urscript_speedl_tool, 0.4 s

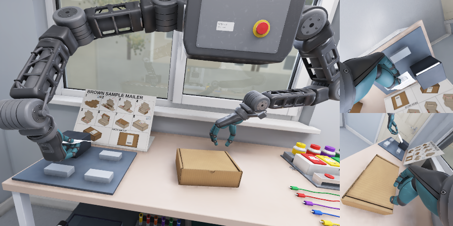R 253 282 603, 0 100 0, -99 0 13, 31, tips 15 24 124, 21 70 125, 4 70 125, -12 70 121. L -331 283 490, 5 29 96, -1 -96 29, 0, tips 15 -38 124, 21 -49 125, 5 -49 125, -12 -47 122. Base. Camera 1230, 2 27 96, 100 -9 0

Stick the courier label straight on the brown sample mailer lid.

speedl(in_tool([0.000, 0.000, 0.000, 0.00, 0.00, 0.00]), a=5) # right
rq_move(172) # right
set_thumb([0.000, 0.000, 0.000]) # right
set_index([0.000, 0.000, 0.000]) # right
set_middle([0.000, 0.000, 0.000]) # right
set_ring([0.000, 0.000, 0.000]) # right
speedl(in_tool([-0.274, 0.019, 0.022, 0.00, 0.10, -0.08]), a=5) # left
rq_move(255) # left
set_thumb([0.000, 0.000, 0.000]) # left
set_index([0.000, 0.000, 0.000]) # left
set_middle([0.000, 0.000, 0.000]) # left
set_ring([0.000, 0.000, 0.000]) # left
set_base([0.000, 0.000, 0.000])
